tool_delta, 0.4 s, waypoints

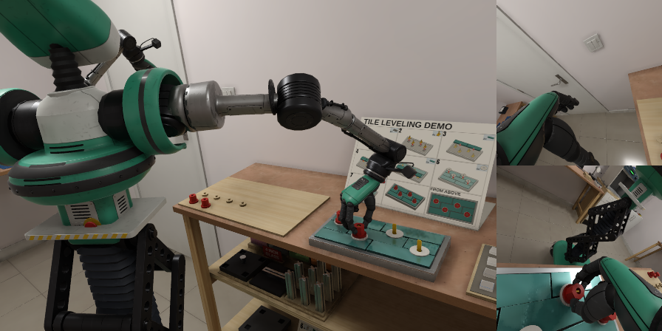R 237 500 819, 0 100 0, -97 0 -24, 19, tips 14 30 123, 24 65 125, 6 63 124, -10 40 61, -21 39 55. L -380 118 1343, 0 100 0, -18 0 -98, 96, tips 15 12 123, 21 -106 124, 4 -106 125, -13 -107 122, -28 -104 102. Base. Camera 1412, -4 33 94, 99 13 0

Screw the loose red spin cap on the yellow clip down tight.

R501498500500499590485t503513496i499490497m500494498r500500497l500500498 L500500500 B500500500
